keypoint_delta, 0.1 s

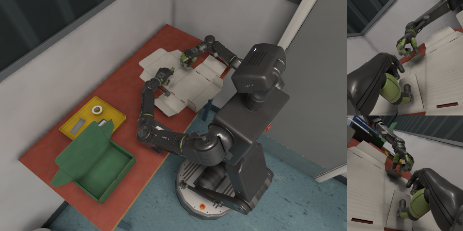R 98 1048 977, -48 81 -33, -68 -58 -45, 19, tips 17 23 107, 17 70 107, 6 44 75, -10 40 66, -21 39 60. L 14 1048 891, 32 81 49, -42 58 -70, 19, tips 17 -23 107, 17 -69 108, 6 -44 74, -10 -40 66, -22 -39 59. Base. Camera 1969, 3 86 51, 100 -3 0

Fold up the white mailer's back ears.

R495515494502503502496498498t499500499i500500500m500500499r500500499l500500500 L506515506497503496501498503t500500499i500499500m500500500r500500500l500500500 B500500500
